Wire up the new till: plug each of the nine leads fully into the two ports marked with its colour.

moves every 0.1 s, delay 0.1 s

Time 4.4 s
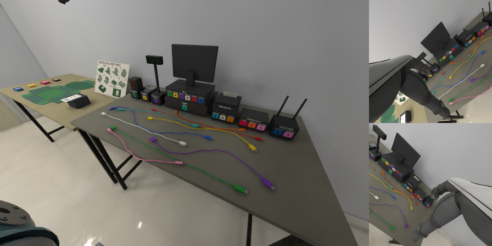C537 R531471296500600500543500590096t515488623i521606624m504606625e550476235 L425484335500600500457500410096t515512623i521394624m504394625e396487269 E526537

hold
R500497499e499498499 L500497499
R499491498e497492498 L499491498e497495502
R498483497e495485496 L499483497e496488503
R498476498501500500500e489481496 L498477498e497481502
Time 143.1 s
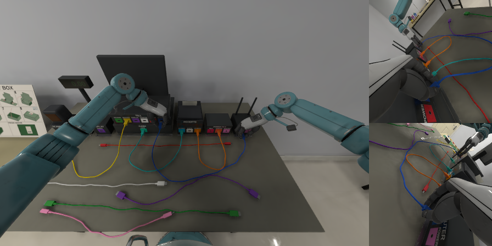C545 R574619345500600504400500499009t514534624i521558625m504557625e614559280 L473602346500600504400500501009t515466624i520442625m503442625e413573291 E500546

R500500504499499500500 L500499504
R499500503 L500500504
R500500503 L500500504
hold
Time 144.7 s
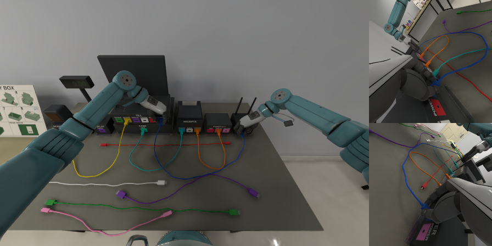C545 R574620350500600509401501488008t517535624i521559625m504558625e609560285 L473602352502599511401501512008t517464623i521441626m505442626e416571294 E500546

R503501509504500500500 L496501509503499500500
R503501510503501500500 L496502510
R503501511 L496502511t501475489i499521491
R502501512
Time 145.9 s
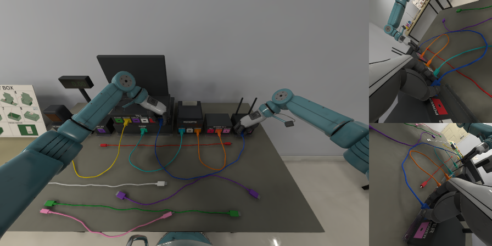C545 R574619350499599512401501487012t518534625i521562626m504560626e610560283 L473602351503599513401501513012t519466624i522438626m505440626e415571292 E500546

R500499500t500498500i500503500m500503500 L500500501t500502500i500498500m500497500
R500493497t498495500i500504500m500506500 L500494498t498508500i499493499m500491499
R500486493500501501500i500502500 L500487493500499500500t497507501i499495500m499491500
R500483487499505501500t498497500m500502500 L500485487500496500500m499494500
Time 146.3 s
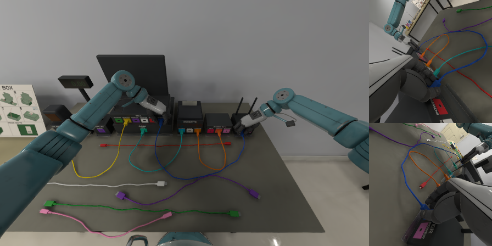C545 R574617349499599512401501488019t518531625i521565626m504564626e611558282 L473600351502599513401501513021t518470624i522434626m505434625e415571292 E500546

R500484483499510500500t498499500 L500487482499491500500i499500500m499500500
R500488479499515500500 L500491479499487499500t499501500i500501500
R500491478499517501500 L500496478499484499500
R499493481499518501500 L499498480499483499500t499500500
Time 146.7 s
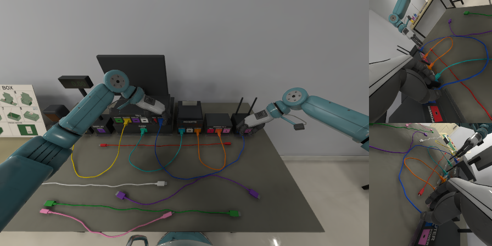C545 R574611342501599511400501504022t516529625i521565626m504565626e620555274 L473595343501599513400501498026t516474624i521432626m504432625e409572289 E500546

R497494486499519501500 L498499484499483499500
R495496490499519501500 L496500488498483499500
R493497493499519501500 L496500490498483499500e487502490
R492498496499518501500 L495499492499483499500
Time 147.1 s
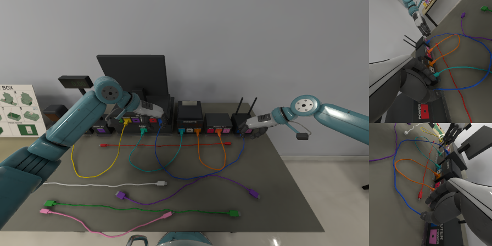C545 R573609336503599510405500531022t515529625i521565626m504565626e627552265 L472594337499599511404502473026t515474624i521433626m504432625e402576283 E500546

R492499497499518501500 L494499493499483499500
R492499499499519501500 L493499495499483499500
R491499500500519501500e502496497 L493499496499482499500
R490499501500519501500e500496501 L493499496499483500500
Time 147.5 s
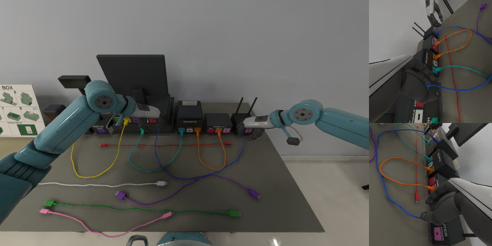C545 R569608335504600508417499556022t515529625i521565626m504565626e629551262 L469594334497599510414503449026t515474624i521433626m504432625e398576279 E500546

R490499502499519501500 L493499496499483500500
R490500502499519501500 L492500497498483499500
R490500503499519501500 L492500498498483499500
R490500503499519501500 L492499498499483500500
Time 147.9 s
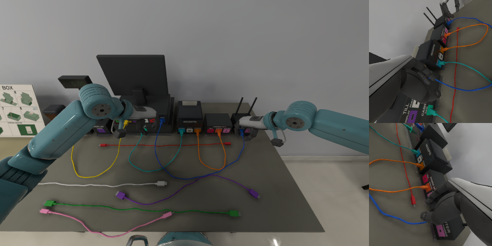C545 R565608336505600506436499577022t515529625i521565626m504565626e628551263 L466594332496600507430502429026t515474624i521433626m504432625e396577277 E500546

R490500503499519501500 L493499498499483500500
R490500504500519501500 L492499498499483499500
R490500504500519501500 L492499498499483499500
R490500503499518501500 L492499498499482500500
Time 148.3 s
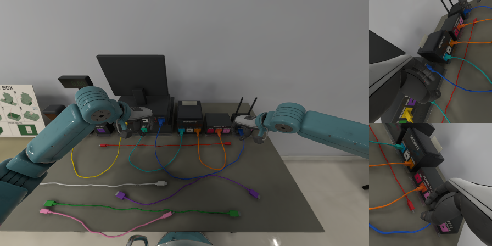C545 R561608337505600503459499591022t515529625i521565626m504565626e625553267 L462593331496600504450502413026t515474624i521433626m504432625e396578276 E500546

R490500504499519501500 L493499498499483500500
R490500504499519501500 L492499499499483499500
R489500503500518501500 L492499498499483499500
R491500502500515500500e487503515 L493499498499486500500
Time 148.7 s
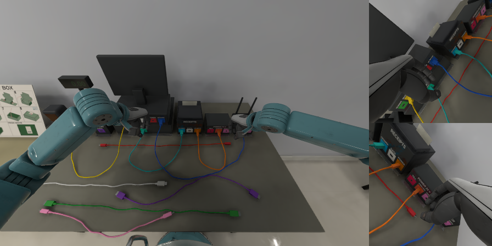C545 R556608339504600501486500599022t515529625i521565626m504565626e621557273 L459593330496600502474501403026t515474624i521433626m504432625e397579276 E500546

R494500502499511500500 L495500499500490500500
R497500502499506500500 L498500500500495500500
R499500500500502500500
hold
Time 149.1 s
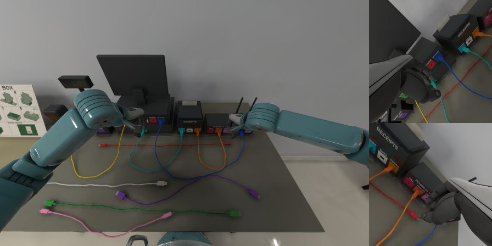C545 R554608339504600500500500600022t515529625i521565626m504565626e616558277 L457593330496600501486500401026t515474624i521433626m504432625e398580276 E500546

R500500500
hold
hold
R499515500
R499530501
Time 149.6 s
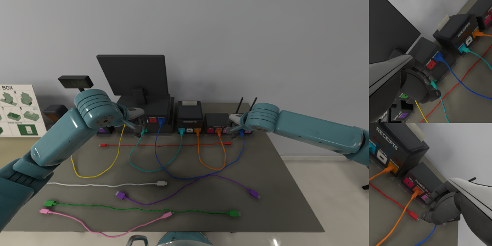C545 R554608339504600500500500600022t515529625i521565626m504565626e616558278 L457593330496600501486500401026t515474624i521433626m504432625e399580277 E500546

R499536501
R500533500500499500500
R500525500
R500516500
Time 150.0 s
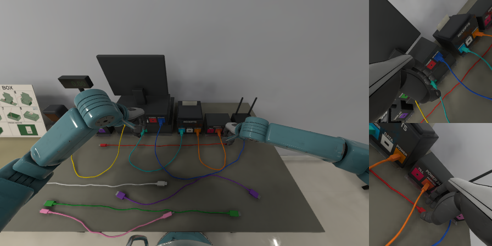C545 R554623339504600500499500600022t515529625i521565626m504565626e615564277 L457593330496600501486500401026t515474624i521433626m504432625e399580277 E500546

R500508500
hold
R500502499
hold
Rt500503500i500497500m500496500 L500500500t500498500i500502500m500503500
R500501499t500506500i500494500m500494500 Lt500496499i500504499m500502499
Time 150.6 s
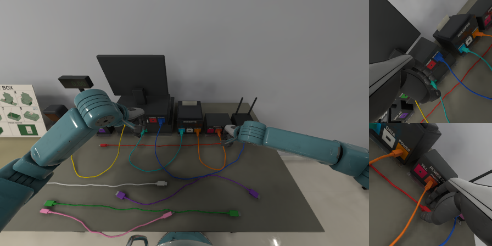C545 R554625340503600500499500600021t515529625i521565626m504565626e614566276 L457593330496600501486500401026t515474624i521433626m504432625e398580277 E500546

Rm500494500 L500499500t500499500i500502500m500502500
Rt500505500i500493500m500494500 Lt500496499i500504499m500501499
Rt500505500i500493500m500494500 Lt501491498i499506498m500503499
Rt500500499i500493499m500499499 Lt500500501i500501500m500501500
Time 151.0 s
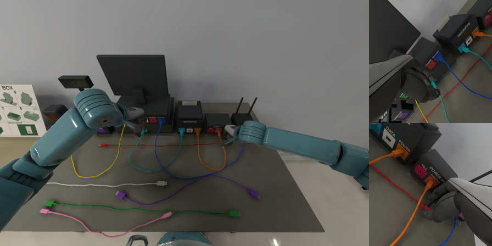C545 R554625340503600500499500600010t515534625i521560626m504559626e614566276 L457593330496600501486500401021t515471624i521436625m504435625e398580277 E500546

Rt500504498i500495498m501498498 Li500497501m500500501
Rt501512496i500493497m501496498 Lm500499501
R501500499t502520494i499490496m501494498
R501495499t502521493i499488495m500493497 L500501500t500501500
